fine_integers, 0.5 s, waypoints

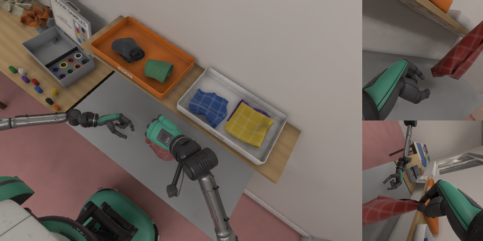R 499 -4 399, 48 28 -83, -23 95 19, 0, tips 14 39 125, 17 53 126, 6 45 63, -10 43 56, -22 42 51. L 478 156 142, -4 -88 -46, -99 9 -9, 16, tips 15 -25 124, 15 -69 125, 6 -44 74, -10 -40 66, -22 -39 60. Base. Camera 322 -132 978, 38 15 -91, 58 -81 11
49898,-427,39913,-2349,25812,3346,0,1424,3909,12501,1658,5257,12595,624,4484,6267,-1012,4262,5593,-2191,4177,5112,47817,15569,14227,14493,-16707,9748,1637,1501,-2487,12437,1526,-6897,12501,632,-4352,7404,-984,-4022,6621,-2150,-3918,5951,0,0,0

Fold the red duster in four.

50089,-422,39934,-635,25825,3578,0,1893,6999,11062,2327,2201,11004,625,4461,6279,-1066,4214,5637,-2153,4176,5115,47817,15571,14228,14495,-16707,9749,1627,1495,-2457,12408,1470,-6914,12498,626,-4366,7428,-996,-4065,6558,-2116,-3909,5878,1,-7,0
